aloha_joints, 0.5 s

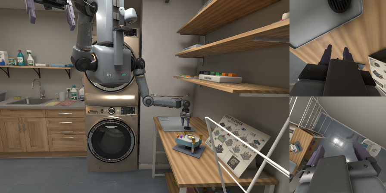R joints 152 -2 114 79 75 40 -165, 508 -500 1645, 43 0 -90, 0 -100 0, 94. L joints 9 7 52 80 -6 -89 56, 350 596 985, 6 0 -100, 97 23 6, 39. Torso joints 780. Base. Camera 1054 -633 1515, -71 68 -19, 69 72 3
[0.158, 0.128, 0.914, 1.394, -0.097, -1.551, 0.978, 0.42, 2.659, -0.026, 1.987, 1.383, 1.316, 0.701, -2.885, 1.00, 0.780, 0.000, 0.000, 0.000]

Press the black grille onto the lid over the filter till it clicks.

[0.261, 0.402, 0.992, 0.950, 0.055, -1.424, 1.317, 0.42, 2.658, -0.028, 1.986, 1.386, 1.314, 0.699, -2.888, 1.00, 0.781, 0.000, 0.000, 0.000]
